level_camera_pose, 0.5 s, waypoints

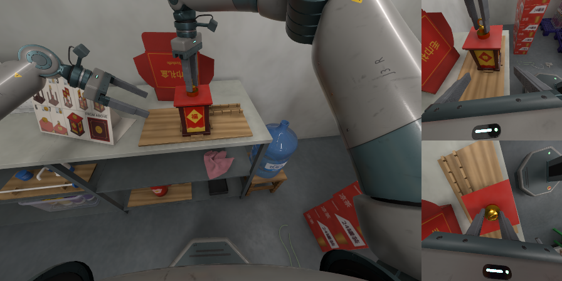R -75 276 545, 0 100 0, -36 0 -93, 40. L -253 307 465, 73 64 25, 33 0 -95, 128. Base. Camera 1350, 0 74 67, 100 0 0
R481569386500600500464500407040 L437577366573564525533500405128 B500500500

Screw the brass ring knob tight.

R481569386501600500511500401041
